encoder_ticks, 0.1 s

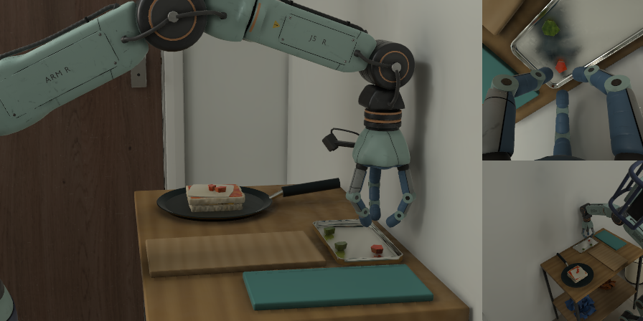R joints 2 44 54 0 71 -19, 630 -26 66, -1 0 -100, 96 29 -1, 29, tips 0 -22 147, 20 11 147, -20 11 147. Torso joints 152. Base. Camera 143 -1168 457, 21 95 -24, 98 -22 0
2074,2554,2658,2053,2855,1828,29,0,-22,147,20,11,147,-20,11,147,152,0,0,2048

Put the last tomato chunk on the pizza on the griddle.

2077,2558,2652,2051,2854,1825,29,0,-22,147,19,11,147,-19,11,147,152,0,0,2048
